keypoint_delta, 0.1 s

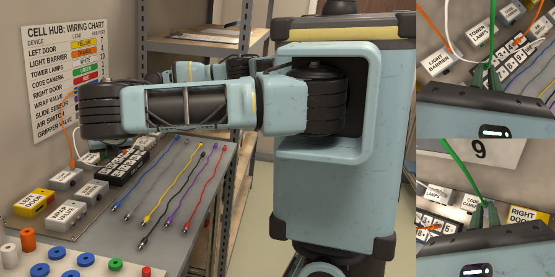R -297 457 1266, -62 77 -16, -24 0 97, 12. L -271 459 991, -28 77 58, 90 0 43, 12. Base. Camera 546, 2 36 93, 100 -6 0

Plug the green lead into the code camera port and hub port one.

R500509498498500513504500489 L502509500488500494510500505 B500500500
